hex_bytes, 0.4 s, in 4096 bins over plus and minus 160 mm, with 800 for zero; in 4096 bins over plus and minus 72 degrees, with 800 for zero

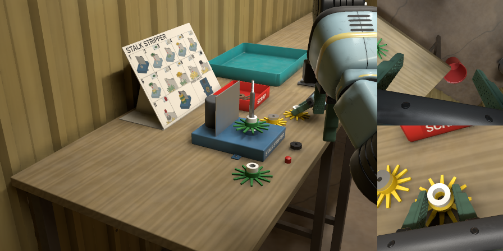R 368 606 1404, -65 65 41, 52 -1 85, 38. L 245 342 740, 0 100 0, -11 0 -99, 110. Base. Camera 629, -1 42 91, 100 2 0

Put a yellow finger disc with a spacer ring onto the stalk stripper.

8D27C475F800800800BE2800800800800800800000800800800
